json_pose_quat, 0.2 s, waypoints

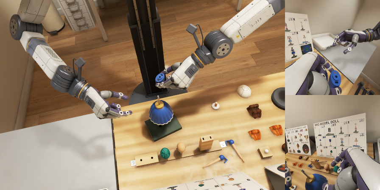R 456 -141 243, -7 82 -57, 100 9 0, 29, tips 15 16 124, 15 77 125, 6 44 74, -10 40 66, -21 40 59. L 379 -4 241, -41 -69 -60, -86 51 0, 24, tips 14 -19 125, 15 -71 126, 7 -45 63, -10 -43 56, -22 -41 51. Base. Camera 855 -56 861, -57 -3 -82, 16 97 -15
{"right": {"position": [0.456, -0.141, 0.243], "rotation": [0.339, -0.599, -0.654, -0.313], "gripper": 0.029, "thumb": [0.015, 0.016, 0.124], "index": [0.015, 0.077, 0.125], "middle": [0.006, 0.044, 0.074], "ring": [-0.010, 0.040, 0.066], "little": [-0.021, 0.040, 0.059]}, "left": {"position": [0.379, -0.004, 0.241], "rotation": [0.390, 0.442, -0.776, 0.224], "gripper": 0.024, "thumb": [0.014, -0.019, 0.125], "index": [0.015, -0.071, 0.126], "middle": [0.007, -0.045, 0.063], "ring": [-0.010, -0.043, 0.056], "little": [-0.022, -0.041, 0.051]}, "base": [0.000, 0.000, 0.000]}

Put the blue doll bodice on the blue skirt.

{"right": {"position": [0.455, -0.142, 0.243], "thumb": [0.016, 0.016, 0.124], "middle": [0.006, 0.044, 0.073]}, "left": {"position": [0.392, -0.009, 0.268], "rotation": [0.405, 0.381, -0.810, 0.189], "gripper": 0.008, "thumb": [0.015, -0.031, 0.123], "index": [0.016, -0.060, 0.124], "middle": [0.007, -0.044, 0.063], "ring": [-0.010, -0.044, 0.055], "little": [-0.021, -0.041, 0.052]}}
